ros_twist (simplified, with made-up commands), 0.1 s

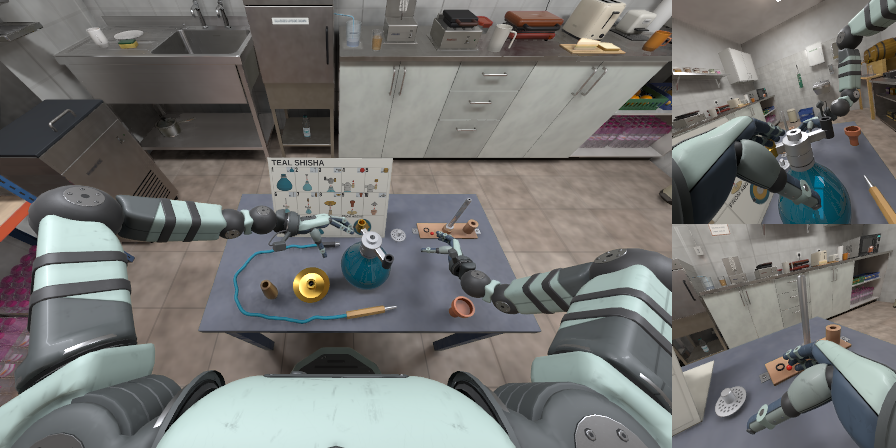R 512 -324 802, 60 61 -52, 69 -72 -5, 81, tips 13 -9 104, 18 87 105, 3 88 105, -10 88 102. L 430 -3 938, -34 -62 -71, -55 74 -39, 81, tips 13 9 104, 17 -87 105, 3 -88 105, -11 -88 103. Base. Head 0 55. Camera 127 -1 1459, 57 0 -82, 0 -100 0

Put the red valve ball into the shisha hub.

right_twist: {linear: {x: 0.091, y: -0.147, z: -0.078}, angular: {x: -0.25, y: 0.15, z: -0.59}}
right_gripper: {position: 0.081}
right_thumb: {thumb_x: 0.000, thumb_y: 0.000, thumb_z: 0.000}
right_index: {index_x: 0.000, index_y: 0.000, index_z: 0.000}
right_middle: {middle_x: 0.000, middle_y: 0.000, middle_z: 0.000}
right_ring: {ring_x: 0.000, ring_y: 0.000, ring_z: 0.000}
left_twist: {linear: {x: 0.015, y: 0.014, z: -0.055}, angular: {x: -0.33, y: 0.39, z: 0.53}}
left_gripper: {position: 0.081}
left_thumb: {thumb_x: 0.000, thumb_y: 0.000, thumb_z: 0.000}
left_index: {index_x: 0.000, index_y: 0.000, index_z: 0.000}
left_middle: {middle_x: 0.000, middle_y: 0.000, middle_z: 0.000}
left_ring: {ring_x: 0.000, ring_y: 0.000, ring_z: 0.000}
cmd_vel: {linear: {x: 0.000, y: 0.000}, angular: {z: 0.00}}
head: {pan: 0.00, tilt: 0.00}
